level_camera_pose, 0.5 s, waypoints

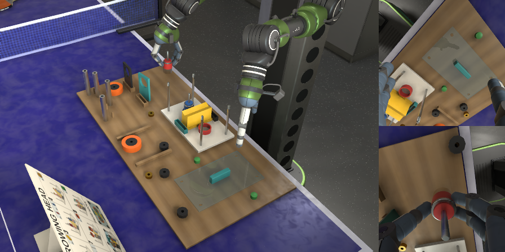R -65 806 1269, 0 100 0, 91 0 42, 25, tips 0 -21 145, 12 21 146, -12 22 146. L 169 721 829, 0 100 0, -30 0 -95, 126, tips 0 75 145, 12 -74 147, -12 -74 147. Base. Camera 901, 1 66 75, 100 -2 0
R484702567500600500591500542025t500500500i500500500m500500500 L542680457500600500470500405126t500500500i500500500m500500500 B500500500

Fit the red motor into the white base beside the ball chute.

R495679543500600500591500542011t500511496i500490497m500490497 Li500501500
